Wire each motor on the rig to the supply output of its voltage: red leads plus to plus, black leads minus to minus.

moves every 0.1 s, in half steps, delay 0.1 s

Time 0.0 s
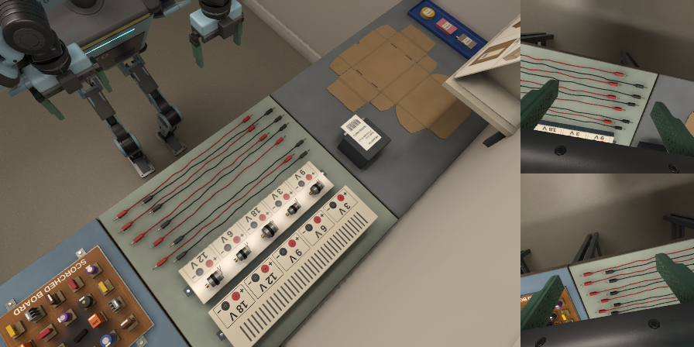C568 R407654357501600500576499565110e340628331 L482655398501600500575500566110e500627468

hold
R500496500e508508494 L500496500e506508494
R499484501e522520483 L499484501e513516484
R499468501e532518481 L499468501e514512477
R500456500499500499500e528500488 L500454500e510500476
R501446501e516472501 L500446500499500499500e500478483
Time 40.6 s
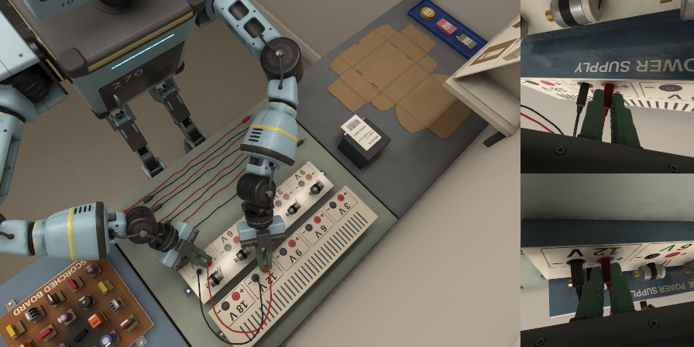C568 R478718274568565467543500590010e369657282 L515704270515566426598500519010e523645382

R500534500 L501536499
hold
R500532500 L501534499
hold
L501532499
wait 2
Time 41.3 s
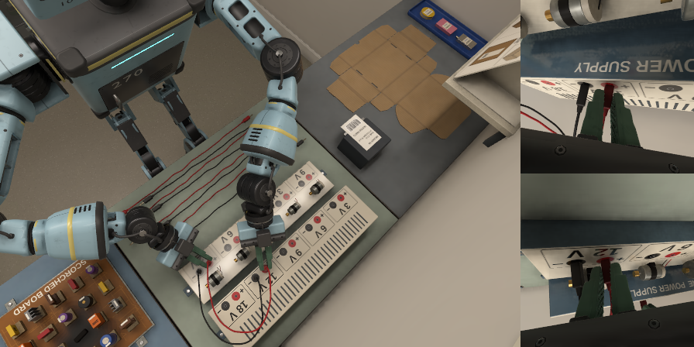C568 R478718274569564467543500590010e369658282 L515704270515565425598500519010e523645382

R500514500 L501514499
R500500500 L500500500
R500496500 L500496500504498501500
hold
hold
R499496501500500500510 L500496500500500500510
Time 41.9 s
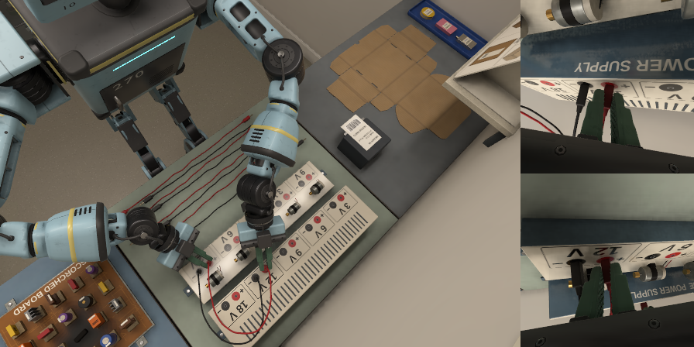C568 R478718274567567468543500590010e369657282 L515704270515567427598500520010e523645382

R499498501500500500509 L500498500500500500509
R499504501 L500500500
hold
R500504500 L500506500
hold
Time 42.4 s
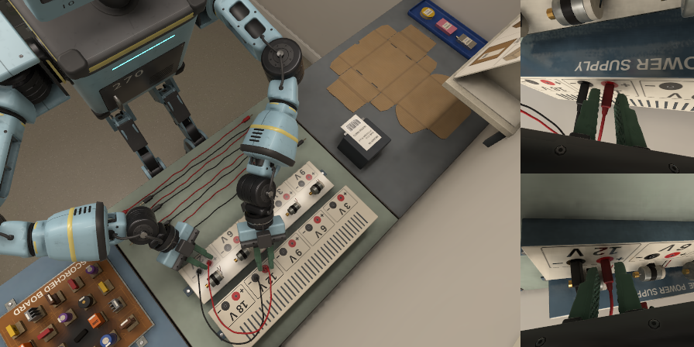C568 R478718274567567468543500590019e369657282 L515704270515567427598500520019e523644382

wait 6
L500502500
hold
hold
hold
R490490505499498504500 L494482522504502498500
R478480510498496509500 L490460545508506497500
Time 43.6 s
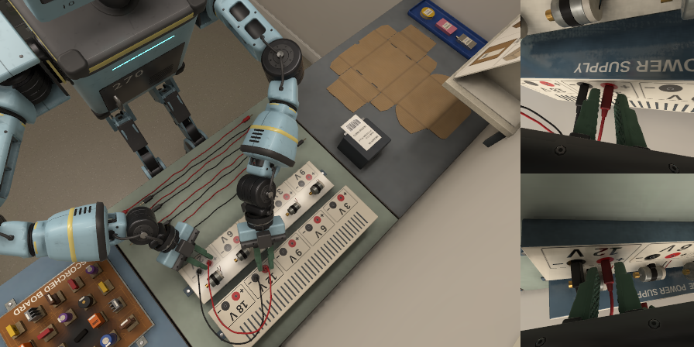C568 R478718274567567468543500590019e369657282 L515705270515567427598500520019e523645382

R468468515497492513500 L490440566512508495500e539432540
R463466515497490519500 L489436579517508496500e538424547
R464466516497488524500 L497440588524510494500e534424552
R467470516498484530500 L506454593529514491500
R473474516496482534500 L516468591533518489500
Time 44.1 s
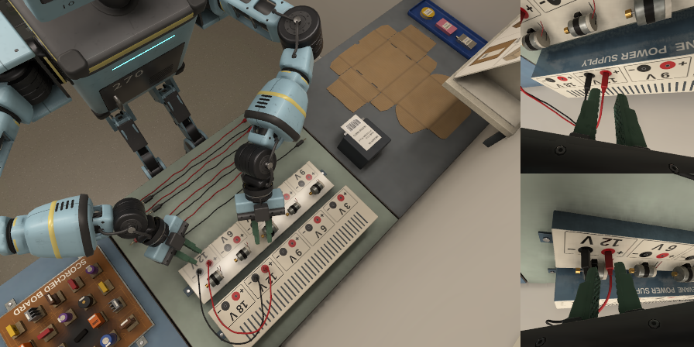C568 R470710278559575471535508593019e365648281 L513690287513575435599493513019e532628393

R475482516496482534500 L523480589533518489500
R482484514496482534500e531458498 L525486583533518489500
R484486512495482536500 L528492580533518489500
R485486511494480534500 L529496576535518491500e509474529
R486488509495480533500 L530498575535516491500
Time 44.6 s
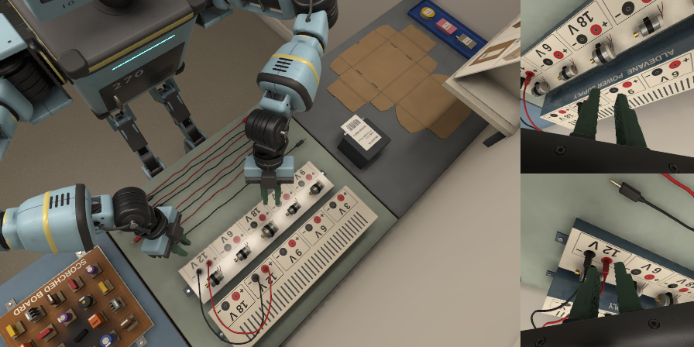C568 R464705282538590476515519597019e370636281 L519685310513589457598482493019e538619405

R488488508496482534500 L532500573533516489500
R488490511496482534500 L533504572533518489500
R491492510495482533500 L533506572533518489500
R489494509494482534500 L531508570533516489500e501484514
R489496509495482536500 L531510567532516488500
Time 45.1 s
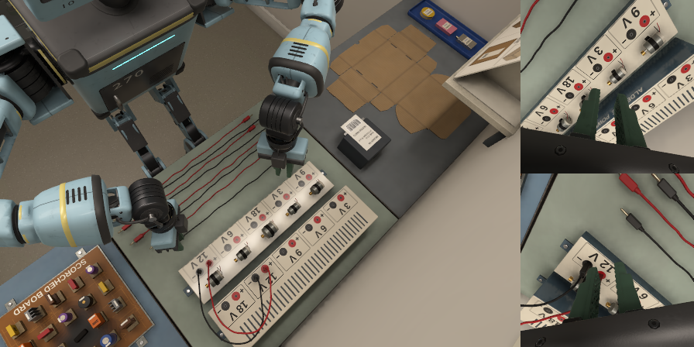C568 R461702284515596477492524597019e381630281 L527685328517597481594478474019e540615411

R491498510496482534500 L530512566532516488500
R491500510495482533500 L530518566533516489500
R491502510495482533500 L531524565533518489500
R492508509495482533500e556492515 L529530563533518489500
R492514509495482536500e558496516 L528534562532516488500e500506494
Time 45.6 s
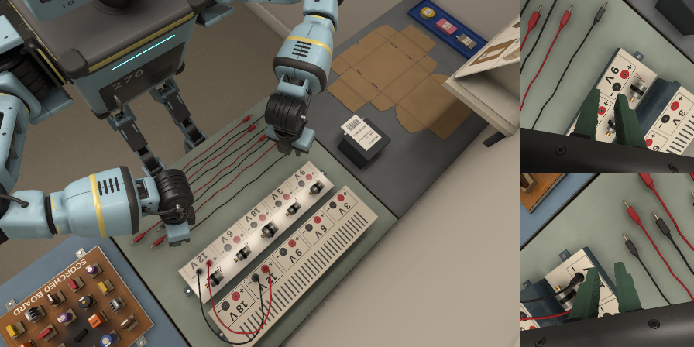C568 R458702287486595473466522592019e394627284 L536689348527596509585481451019e541614414

R492518509494482534500e559504518 L528542559532516488500e498506490
R494524510495482533500 L526552555532516488500e502522486
R493532507495482533500 L525566554533516489500e510550485
R495540509496482534500 L525574554533518489500e510558482
R495548509496482534500e532518515 L525580554532518488500e509564484
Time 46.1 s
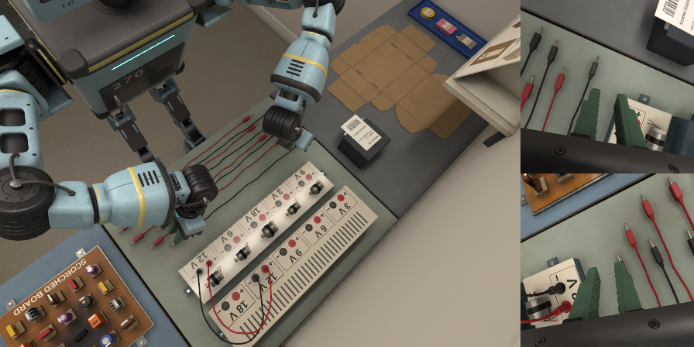C568 R456707290463585464446511583019e410628289 L543702363540586532574490434019e542619412

R495552509495482530500 L523582547528516490500e508570485
R498556506496488520500 L515576532519510493500
R499554504499494510500 L507564517510504498500
R499530499 L502532504
L499512501500500500500
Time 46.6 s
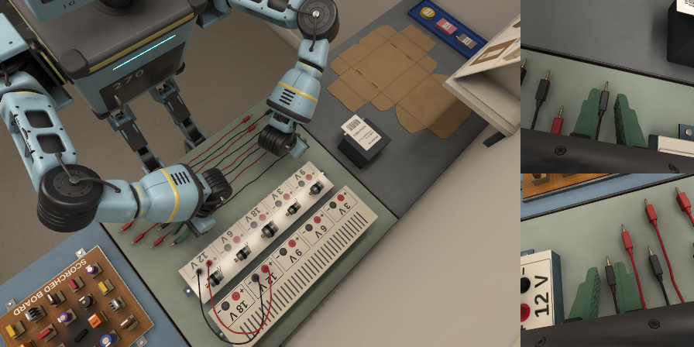C568 R455721291450574456435500576019e422639294 L548722373550574544566500425019e544635408

hold
hold
hold
hold
L501498499
hold
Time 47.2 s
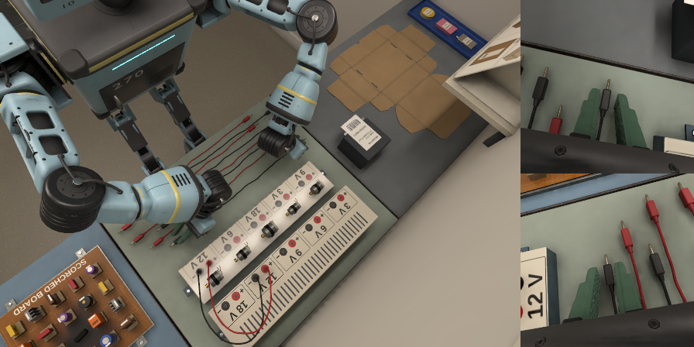C568 R455723292450575456434500575019e422639294 L548723374550574544566500425019e544636407

R500500500499500501500
hold
hold
R501516499 L497514500
R501530499 L497526500501500499500e498526493
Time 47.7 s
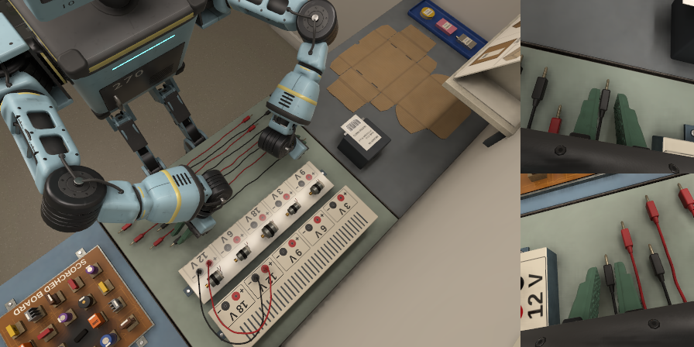C568 R455723291449574456434500576019e422640294 L548723373550574544566500425019e544636407

R500528500 L500528500e501532499
R501518499 L500518500e505526507
L500508500
hold
hold
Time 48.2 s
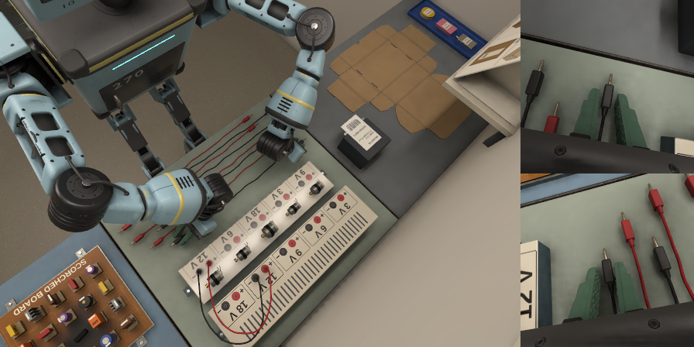C568 R455728291449574456435500576019e423643295 L548728374551574544566500425019e544642407

R499504501501500499481 L500504500500500500481
hold
hold
hold
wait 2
R501482499508500491500 L501480499492500509500
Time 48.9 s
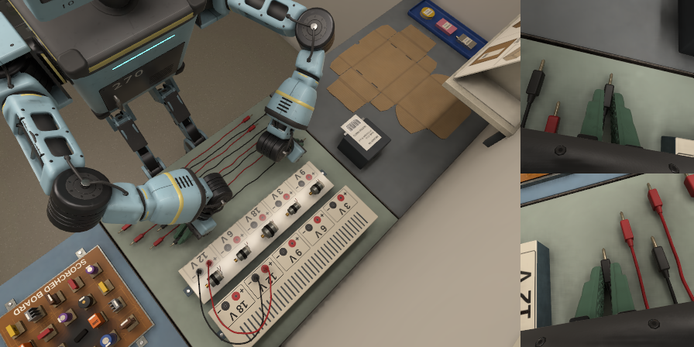C568 R455728292450574456435501576010e423643295 L548728374551573545566500425010e544642407

R504460498516500482500 L500458497484500518500
R505448494521500476500 L501448490479498524500
R507456493522502475500e436462470 L500456484476498527500
R510462485524504473500e437468474 L503462479475498528500
R513466485524504473500 L506466476475498528500
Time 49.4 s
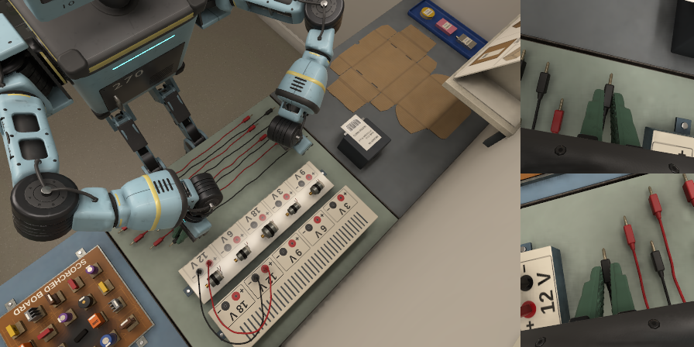C568 R456720291461585465434501576010e412635289 L548720372540585535566500425010e549636419

R515468484525502472500 L504468474476496527500
R516468485525504472500 L503468473475496526500
R515470484524506473500 L502470470475494526500e508496539
R517470483522506472500 L502468470475492526500e506498535
R520468483521508470500 L502466467475490526500e505498531
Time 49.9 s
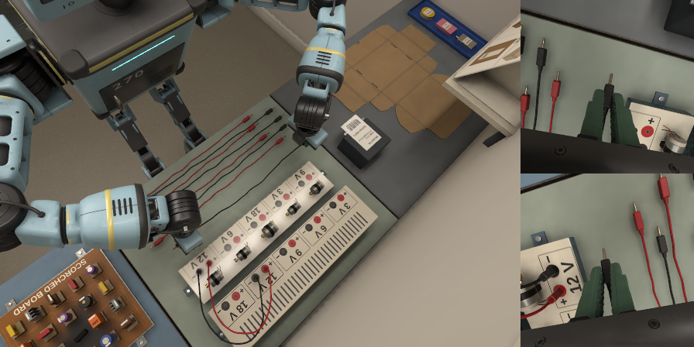C568 R460709286486598489438500578010e395632283 L549710365513598513569500428010e552633431

R520466483519512472500 L502466467475488523500
R522464484519514472500 L501464466475488523500
R522464484518516473500 L499464465476484521500
R525462484518518473500 L498462460474482520500
R525462484515520474500 L497462458476480519500
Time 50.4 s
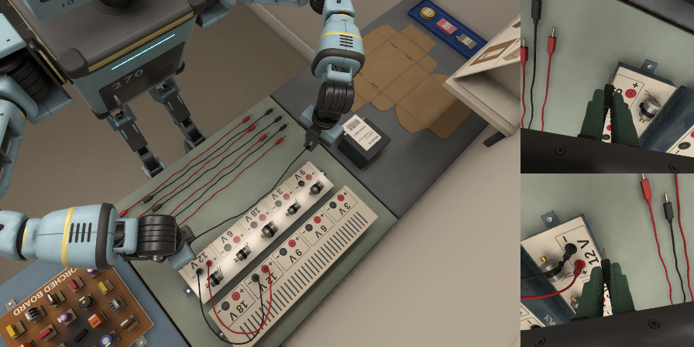C568 R466700282512599507447501585010e383634281 L549700355491599490577500436010e553634438

R525466490513522474500 L497462455475478516500
R527470494511524475500 L498464451477476514500
R528474498511526475500 L496466444477474514500
R530478500508526475500e479500500 L496470438477472511500e499498489
R530482502507526477500e482498500 L496470435476472509500e498494485
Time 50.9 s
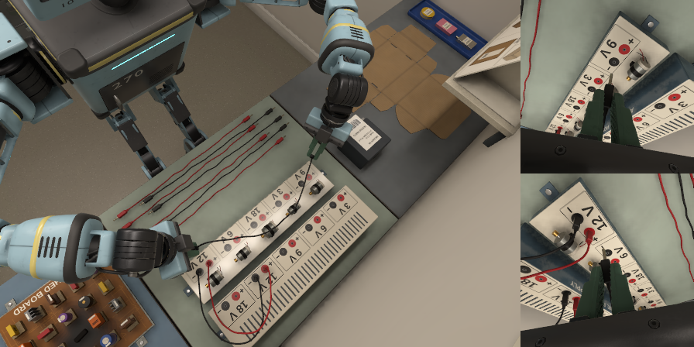C568 R472691279538592513466500594010e376636281 L548690342482592465589500454010e553635439

R530486505506528478500e484500500 L496470432478472507500e496494478
R530488508503530479500 L497470425479470506500
R530494511502530480500 L497478422480470504500
R531496514502530480500 L495478421480470504500
R531498514500532479500 L497478422479470503500
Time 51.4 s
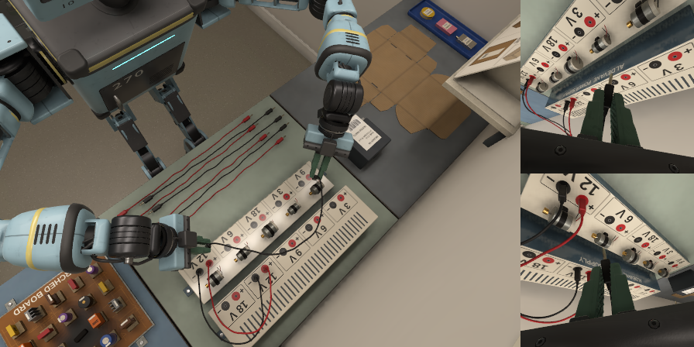C568 R481687281558581504492500600010e372635281 L547683323489582444598500480010e552634432

R531500514499532480500 L497480422480468501500
R531508514497530482500 L498486421482468500500e481482446
R529528512497530482500 L498506426483468498500e479490442
R525550508498528485500 L500530436484472497500
R514576505498520490500e524554500 L499560462490480499500
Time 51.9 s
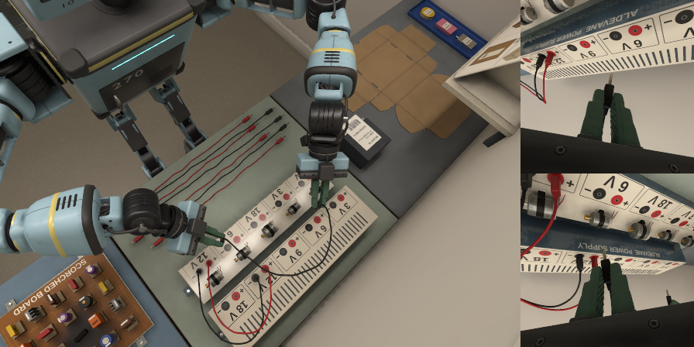C568 R489689284570570485520501598010e375639280 L546679302507570429600499509010e548632418

R506588502498512496500e517554502 L501576487496488499500
R501582501e513550503 L501576501500494500500
R500562500500504500500e507540504 L500558503500496500500
R499532499 L499528501500498500500
L499510501
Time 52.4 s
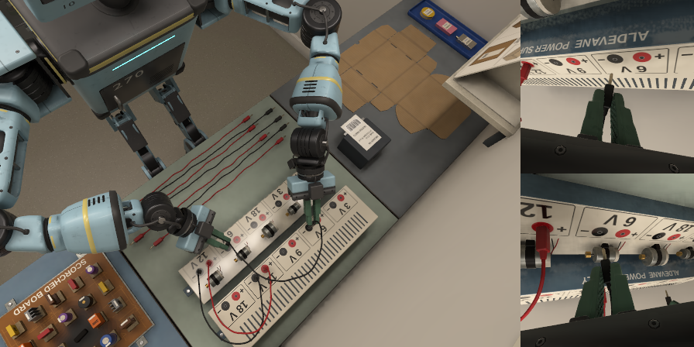C568 R491709285571567477531500595010e380652281 L546696297515567427598499520010e546640412

R500500500
hold
hold
hold
L500500500
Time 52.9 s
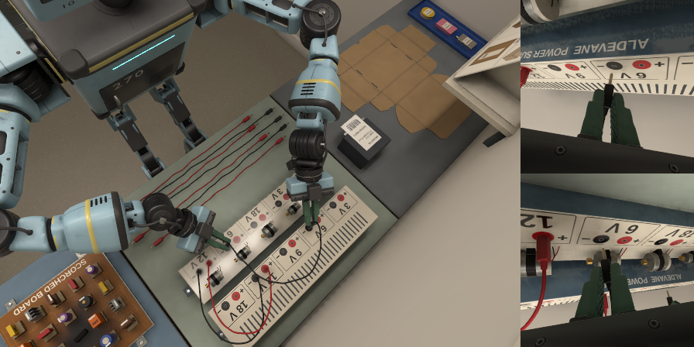C568 R491711285571567476531500595010e380653281 L546697297515567427598499520010e546641412

hold
R500502500 L500502500
R500510500 L503508500
R500518500 L503516500
R500524500 L503524500
R500526500 L501526501
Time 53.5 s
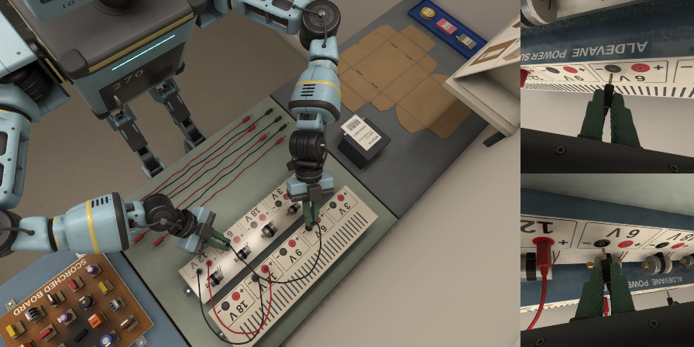C568 R491713285570567476532500595010e380654281 L546699297515567428598499520010e546642412

R499528501 L500526500
R499532501 L500528500
R500534500 L500532500
R500532500 L500532500
R500536500 L500538500
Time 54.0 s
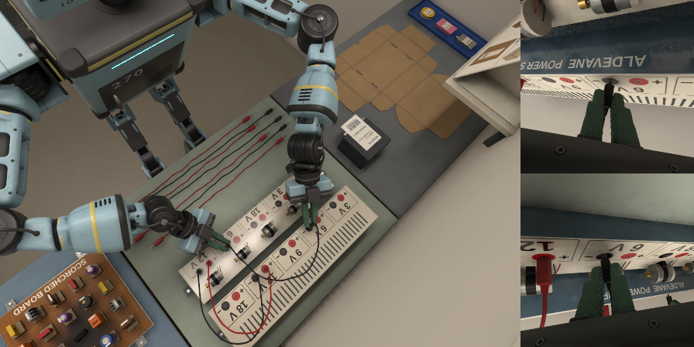C568 R491717285572565475531501595010e380658282 L546703297516566426598499520010e546645412

R500536500 L500540500
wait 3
R500532500 L500534500
hold
hold
R500514500 L500516500
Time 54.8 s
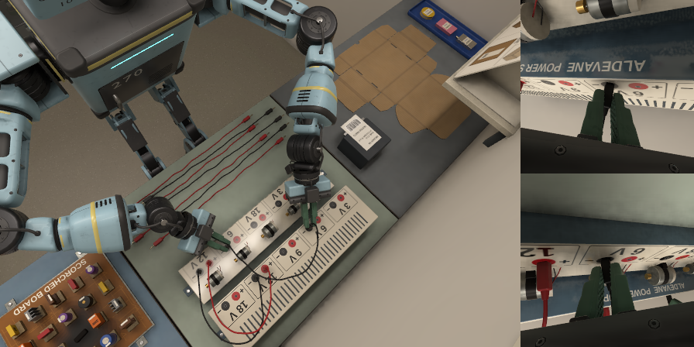C568 R491718285572564475532501595010e380660282 L546704297516565425598499520010e546647412

R500500500 L500502500
R499496501 L500498500
hold
hold
hold
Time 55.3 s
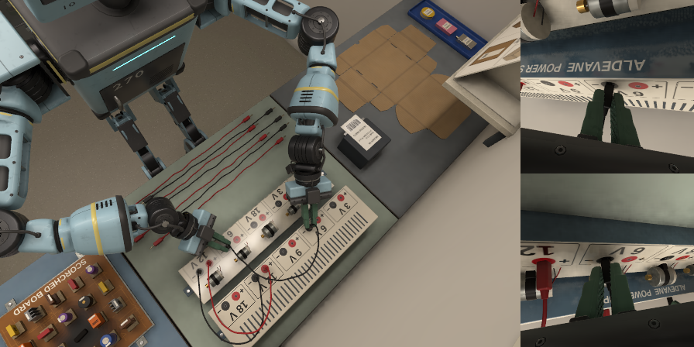C568 R491718285571567476531500595010e380658282 L546704297515567427598500520010e546646412

R499498501500500500510 L501500501500500500510
R499502501500500500509 L501502501500500500509
L499504501
hold
hold
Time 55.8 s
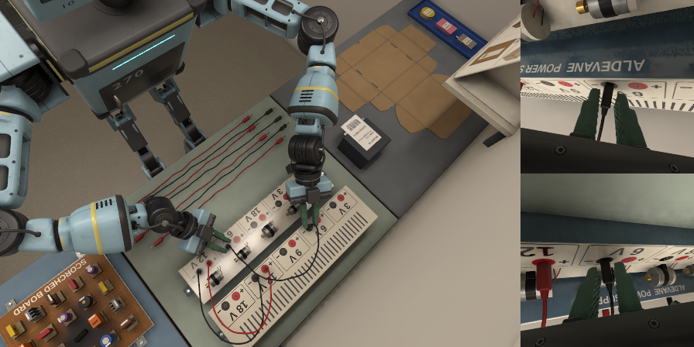C568 R491718285571566476532500595019e380659282 L546704297515567427598500520019e546646412

L500502500
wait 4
L500502500
hold
hold
hold
R489490504499498504500 L497482521504502498500
R478480507498496509500 L491462543508504497500
R468468509497494513500 L487442563511506496500
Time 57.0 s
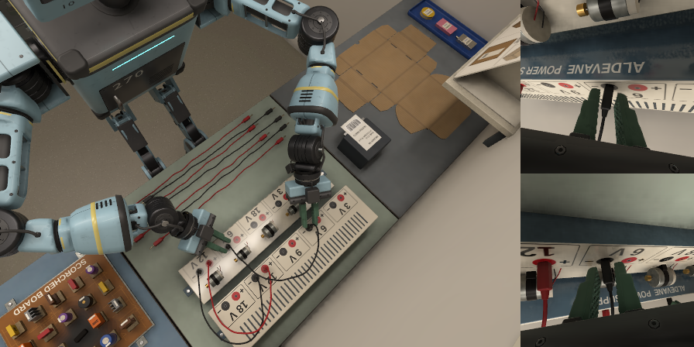C568 R490718285570567477531501595019e380658282 L546703299515568428598499519019e547645413

R461468511498492517500 L484438576517508496500e518440556
R457466510496488523500 L484440582522512493500e512434553
R452470509493484529500 L482452580529514491500e506440545
R454474507492482533500 L485466575532516491500e500448530
R456480504494482534500 L486478567535518491500
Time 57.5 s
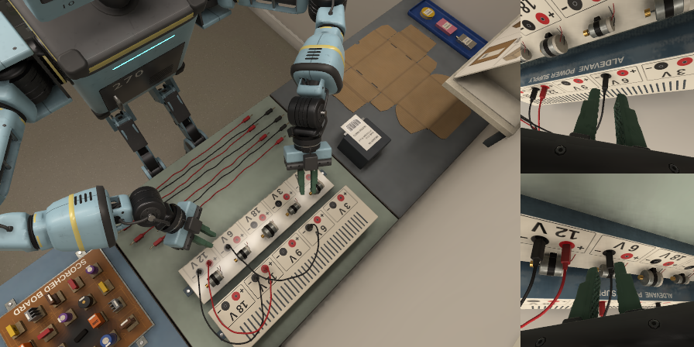C568 R479709288559578480521510597019e375645280 L542688319514578439599490510019e550630426

R460484502494484534500e511450502 L488486562535518491500
R460486502494484534500 L488494559535516491500
R463486502494482534500 L489496555533516489500
R465488501494482534500 L488498550532516491500
R466490499492484533500 L489500549532516491500
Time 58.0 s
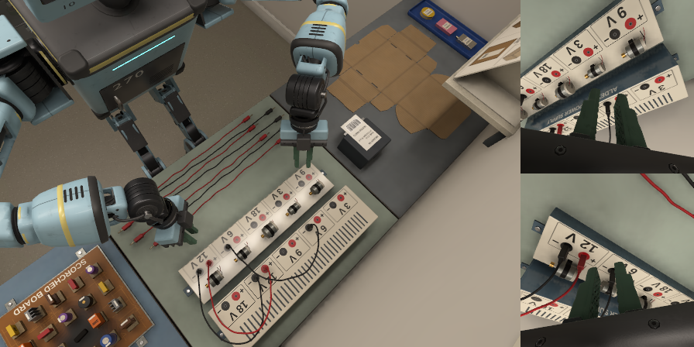C568 R468704289536592482500519598019e377633281 L539684335514592464598481490019e549621430

R467490501492484533500 L490502547533516489500
R467490501492482533500 L490506547533516489500e491480486
R467492501494482534500 L490508547533516489500e489480482
R467496501492484536500 L492512546533516489500e490486481
R467498501492484533500 L490514545532516491500e490490478
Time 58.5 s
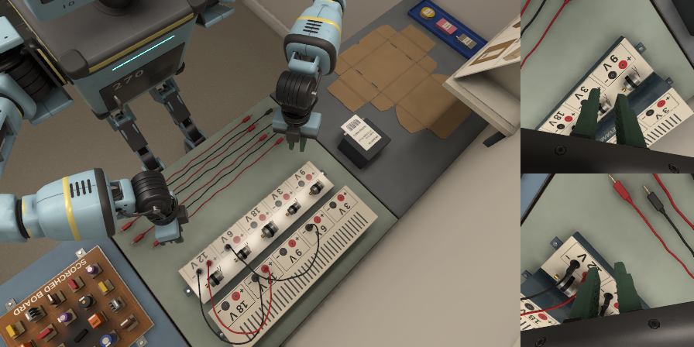C568 R459701289509597479478522595019e383627282 L536685348520597490593478469019e547617427

R470500500492484533500 L490518545532516491500e490492478
R470504500492482533500 L490522545533516489500e490494475
R470508500492482533500 L491530543533516489500
R470510500492484533500 L493534542532516491500
R472520502494484534500 L491544540532516491500
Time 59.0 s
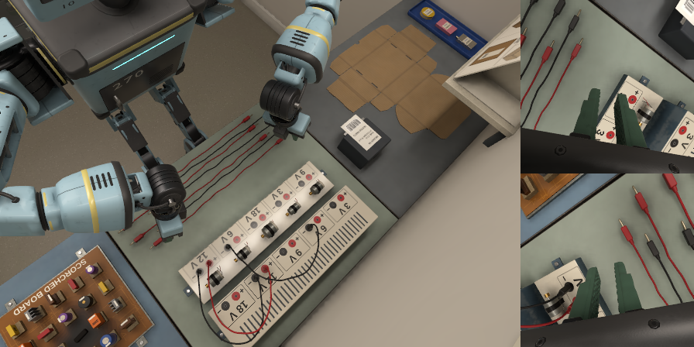C568 R451702290483594471456519588019e392623284 L534691360530594515584482449019e545615421

R475526502492482533500 L490552539533516489500
R475532502492482533500 L491564537533516489500
R476538500492484533500e552516514 L492574536532516491500e484538446
R477546501492484533500e553524515 L494582534532516491500e484544443
R479552503495484530500e552534514 L493584532529514491500e478554443
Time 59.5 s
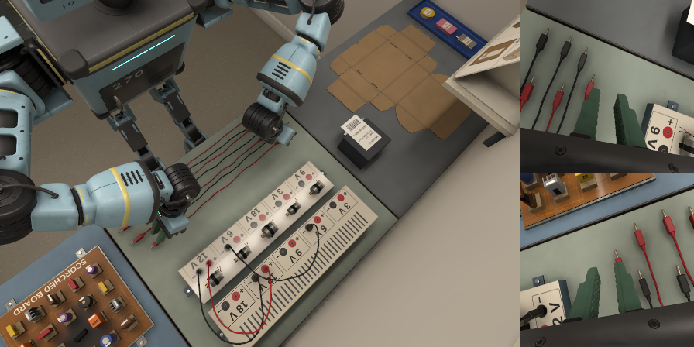C568 R444708290462584462440509580019e404626287 L532704370541584536575491435019e542622409

R486556501496488520500 L494576522519510493500
R493552499498494509500 L496560510508506497500
R497532500 L500534503
R499510501500500500500
hold
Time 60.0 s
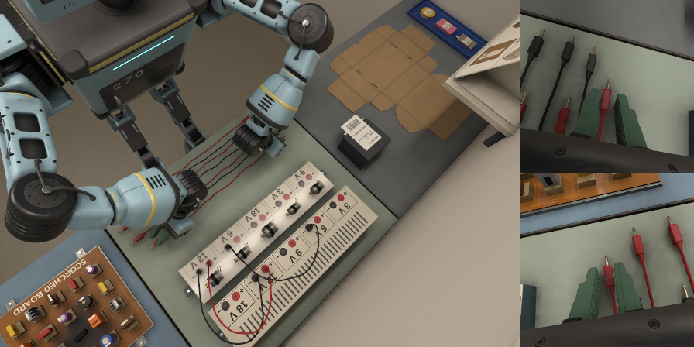C568 R441722290451574454432500573019e412635289 L531723376549574546568500427019e538634399

hold
hold
hold
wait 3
R501516499 L500512497
R503532500 L500524497501500501500e501526499
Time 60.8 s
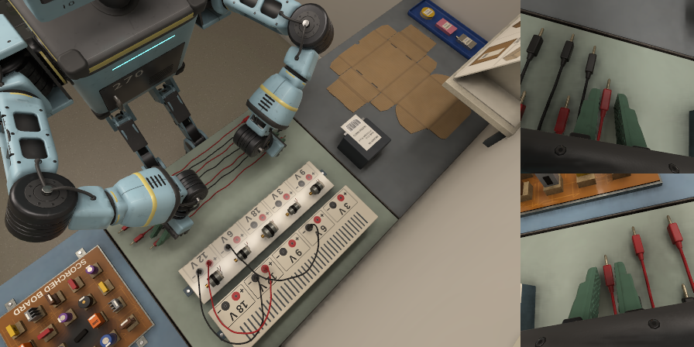C568 R441723290451574454432500573019e412635289 L531723376549574545568499427019e538634400

R503532500 L500526500e504534501
R501518499 L501518501e506528505
R500510500
R500504500500500500481 L500502500500500500481
hold
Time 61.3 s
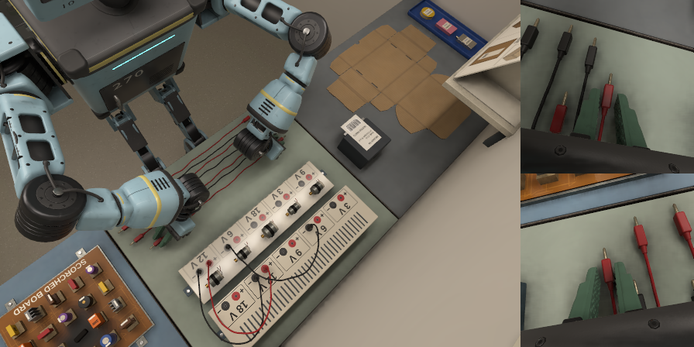C568 R441728290451574454432500573019e414639289 L531728375549574546568500427019e539639400

hold
hold
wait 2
R497482503509500492500 L500478500492500509500
R499458501519500482500 L500456497484500518500
R510446495522502475500 L504446490477498523500
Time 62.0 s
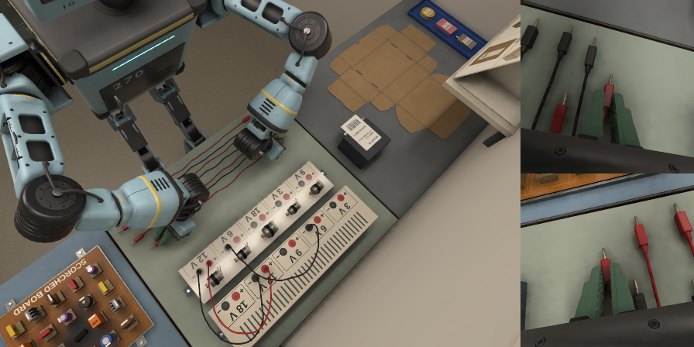C568 R441727290453576456431500573010e412638289 L531727375547576545568501427010e540638402

R518454492525504474500 L508454485475496526500
R523462489527504473500e434470484 L516460479473496527500
R526466486525504472500 L517466478473498527500
R526466486525504472500 L517468475473498527500
R526468486525506472500 L515468474473496527500
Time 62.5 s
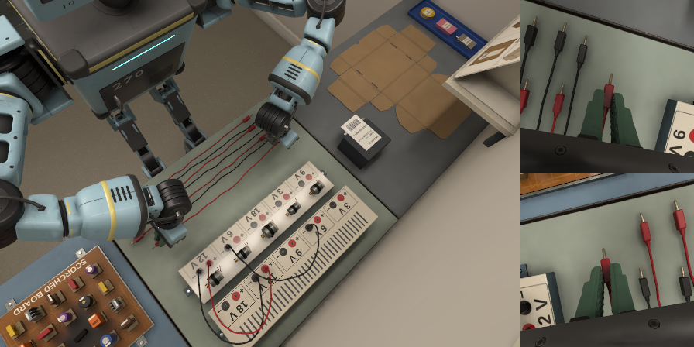C568 R446714288473593476433500575010e394629283 L533714371526593526570500428010e549630421

R529468485525508472500 L517466472472492526500
R532468488524508470500 L517466472472492526500e511496555
R535466488522512472500 L516466469473490524500e509502548
R535464488521514473500 L515464468475488523500e507508541
R536464486519518472500 L513464467475484523500e505506537
